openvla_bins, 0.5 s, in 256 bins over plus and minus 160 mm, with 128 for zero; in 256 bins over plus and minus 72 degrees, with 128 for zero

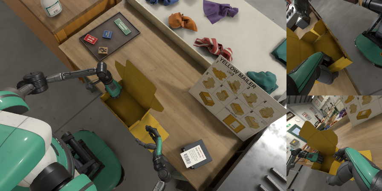R -1 191 1043, -81 -45 37, 59 -64 50, 69, tips 15 5 124, 21 89 125, 4 89 125, -12 90 122, -28 92 108. L -189 -10 1226, -22 15 96, -67 -74 -4, 4, tips 16 -37 123, 21 -55 123, 4 -57 123, -12 -57 120, -28 -59 109. Base. Camera 1183, 5 -34 -94

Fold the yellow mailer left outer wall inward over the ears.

129 129 128 128 128 128 186 128 128 128 128 128 128 128 128 128 128 128 128 128 128 128 131 124 121 128 129 128 0 128 128 128 128 128 128 128 128 128 128 128 128 128 128 128 128 128 128
